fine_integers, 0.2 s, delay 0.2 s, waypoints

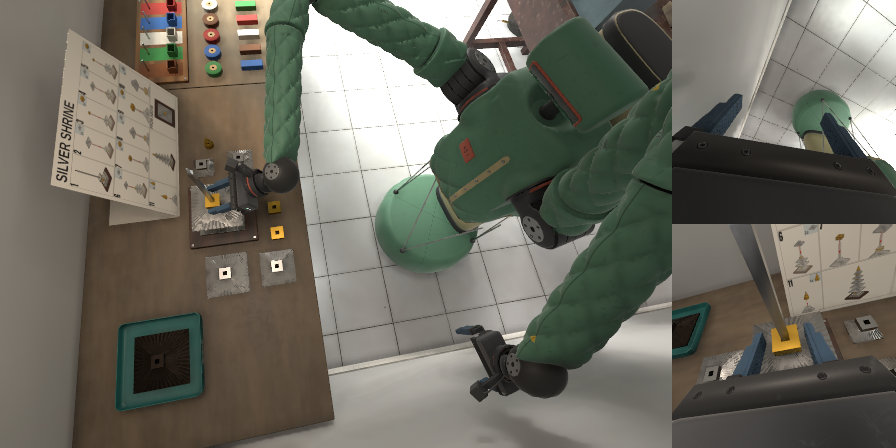R 895 -143 120, 86 -20 -47, -22 -97 0, 54. L 440 455 131, 0 0 -100, 0 -100 0, 110. Base. Camera 772 230 880, -19 -25 -95, -92 38 9
89469,-14290,12035,25816,-2927,15509,5365,43967,45496,13054,-31396,14,28,11000,0,0,0

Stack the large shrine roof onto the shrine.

88687,-14147,12346,25841,-2900,15555,5365,43966,45471,13072,-31404,15,11,11000,4,-4,2
